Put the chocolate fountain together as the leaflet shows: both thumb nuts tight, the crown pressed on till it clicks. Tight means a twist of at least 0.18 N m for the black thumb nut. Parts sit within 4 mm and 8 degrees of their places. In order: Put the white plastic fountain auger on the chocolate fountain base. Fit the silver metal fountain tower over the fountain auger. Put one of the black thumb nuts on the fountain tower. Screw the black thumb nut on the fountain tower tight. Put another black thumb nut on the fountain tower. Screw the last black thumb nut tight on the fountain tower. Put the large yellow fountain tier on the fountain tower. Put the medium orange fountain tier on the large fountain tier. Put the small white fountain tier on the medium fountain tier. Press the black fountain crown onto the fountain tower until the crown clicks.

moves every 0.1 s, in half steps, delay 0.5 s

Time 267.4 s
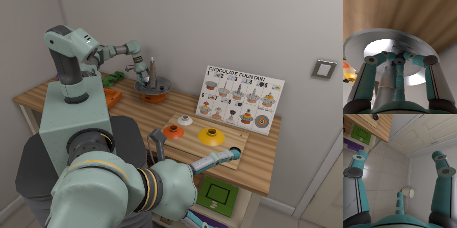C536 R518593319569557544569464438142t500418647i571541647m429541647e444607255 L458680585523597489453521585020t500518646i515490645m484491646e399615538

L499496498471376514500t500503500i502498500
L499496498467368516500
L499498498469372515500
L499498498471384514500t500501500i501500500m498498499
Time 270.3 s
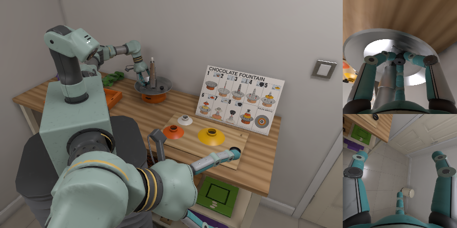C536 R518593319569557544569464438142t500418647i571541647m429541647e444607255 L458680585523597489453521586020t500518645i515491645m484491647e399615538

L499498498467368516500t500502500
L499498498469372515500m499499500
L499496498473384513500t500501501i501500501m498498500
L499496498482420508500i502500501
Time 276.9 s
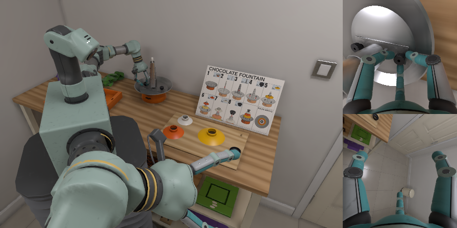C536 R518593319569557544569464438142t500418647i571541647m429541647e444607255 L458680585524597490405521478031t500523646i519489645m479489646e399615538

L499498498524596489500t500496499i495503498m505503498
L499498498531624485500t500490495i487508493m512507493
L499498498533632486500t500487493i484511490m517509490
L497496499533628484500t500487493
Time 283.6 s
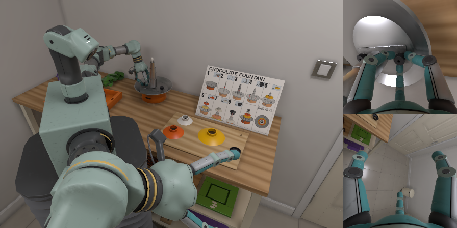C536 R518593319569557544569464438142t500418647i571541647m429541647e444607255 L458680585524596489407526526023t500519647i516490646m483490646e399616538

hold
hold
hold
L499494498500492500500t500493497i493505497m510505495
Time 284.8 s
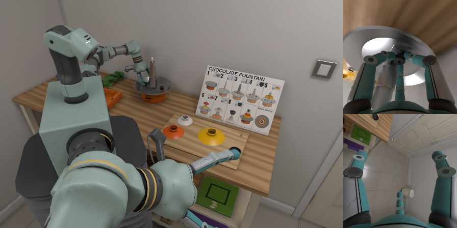C536 R518593319569557544569464438142t500418647i571541647m429541647e444607255 L458680585524597490430525567025t500520647i517490646m482490647e398616538

Lt500502501i502500502m500499500
hold
hold
Li501498500
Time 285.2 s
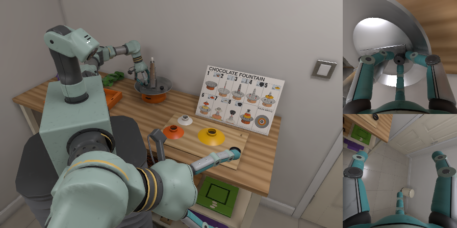C536 R518593319569557544569464438142t500418647i571541647m429541647e444607255 L458680585524597489403524497031t500523646i519488645m478489647e399616538

L499498498t500495500i496501500m504502500
L499498498502508499500t500494500
L499498498505520497500t500494499i496501500m504502500
L499498498515558494500t500495500i496502500m504502500
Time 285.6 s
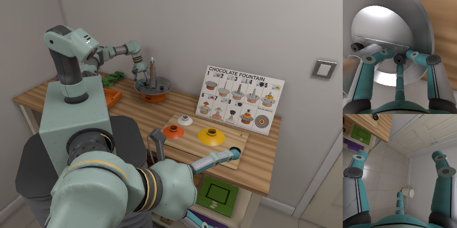C536 R518593319569557544569464438142t500418647i571541647m429541647e444607255 L458680585524596489405521478033t500525647i521489646m478488646e399616538

L499496498524596489500t500495498i495503498m505502498
L497496499532624487500t500488495i487508493m513507493
L499496498533632484500t500482490i480513487m520512487
L499496498533628484500t500483491i481512488m519511488
L499496498529616486500t500485493i483512490m518510489e498492501
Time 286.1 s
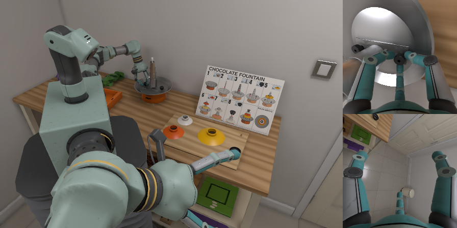C536 R518593319569557544569464438142t500418647i571541647m429541647e444607255 L458680585524596489403523490024t500520647i517490647m483490647e399617538

L499494498521580488500t500487494i486511491m517509490
Lt500488494i488510493m516508491
Lt500490495i490509494m514507492
L500494500502502499500i491509495
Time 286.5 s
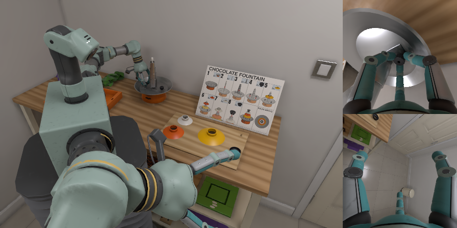C536 R518593319569557544569464438142t500418647i571541647m429541647e444607255 L458681585523597489426525562020t500518646i515490645m484491646e399617538

Lt500487494i488510493m517508490
Lt500485493i486512492m520510489
L499494498500498500500t500488494i488509493m516508491
L499494498497492499500t500496498i496503498m505503497
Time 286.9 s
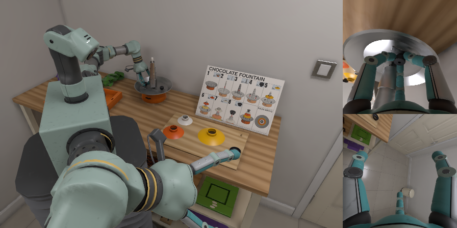C536 R518593319569557544569464438142t500418647i571541647m429541647e444607255 L458681585524597489453521586020t500518646i514490645m483491646e399616538

L499494498496478500500t500501500i501500500m499500500
L499496498487442505500t500502500i502499500m498499500
L499496498478404510500t500503500i502498500m497498500
L499498498469378515500t500503500i502498500m497499500
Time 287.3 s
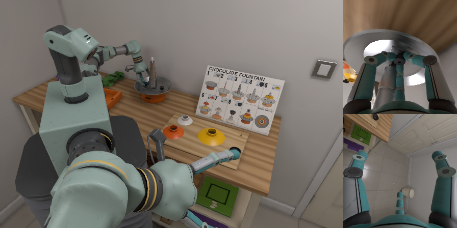C536 R518593319569557544569464438142t500418647i571541647m429541647e444607255 L458681585523597489453521586020t500518646i515490645m484491646e399616538

L499498498467368516500i501498500m498499500
L497498499467372516500t500502500i501499500m498499500
L497498499471384514500t500502500i502500501m499499500
L497496499482420508500i502500501m499499500
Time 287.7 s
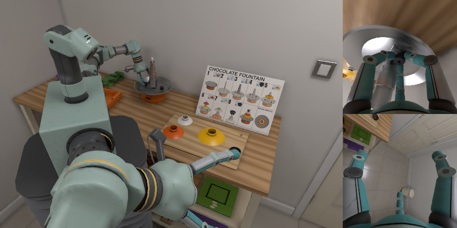C536 R518593319569557544569464438142t500418647i571541647m429541647e444607255 L458680585524597489430525568026t500521646i518489645m481490647e398616538

L498496496490458503500i502500501
hold
Lm500499500
L499498498i501498501
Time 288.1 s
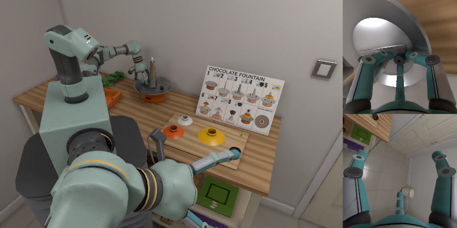C536 R518593319569557544569464438142t500418647i571541647m429541647e444607255 L458680585524597489403523497031t500524646i519488645m479489647e399616538

L499498498500502500500t500496500i497501501m504502500
L499498498502508499500
L499498498505520497500t500495500i495502500m504503500
L499496498515558494500t500495500i495503499m504503500
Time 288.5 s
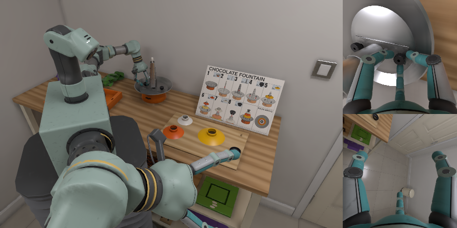C536 R518593319569557544569464438142t500418647i571541647m429541647e444607255 L458680585524596489405521478033t500525646i521489646m479488647e398615538

L499496498524596489500t500497499i495503498m504502498
L499496498532624487500t500491495i487508492m513507493
L499498498533632484500t500485492i480513488m520510488
L497496499533628484500t500484492i481513488m520510488
L497496499529616486500t500483492i480514487m522511487
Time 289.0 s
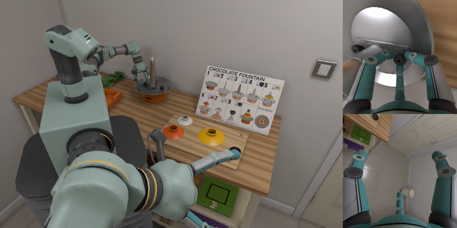C536 R518593319569557544569464438142t500418647i571541647m429541647e444607255 L458680585524596489403523490024t500520647i517490647m483490647e398616538

L497496499520580491500t500485493i482513489m520510488
Lt500489495i487510493m516508491
L500494500i488510493
Li487511493m518508490
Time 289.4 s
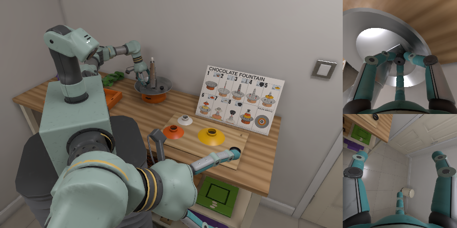C536 R518593319569557544569464438142t500418647i571541647m429541647e444607255 L458681585524596489426525562020t500518645i515490646m484492646e399616538

Lt500486493i485512491m520509488
Lt500489495i488510493m516508491
L500496500499492498500t500496498i496503498m506503497
L499496498496480500500t500501500i501500500m499500500
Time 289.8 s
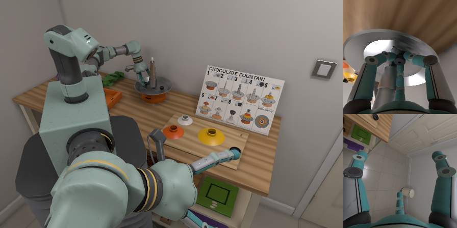C536 R518593319569557544569464438142t500418647i571541647m429541647e444607255 L458681585523597489453521585020t500518646i514490645m483492646e399617538

L499496498487442505500t500502500i502499500m498499500
L499496498478404510500t500503500i502499500m497499500
L499496498471376514500t500503500i502498500m497499500
L499496498467366516500
L499496498467370514500t500501500
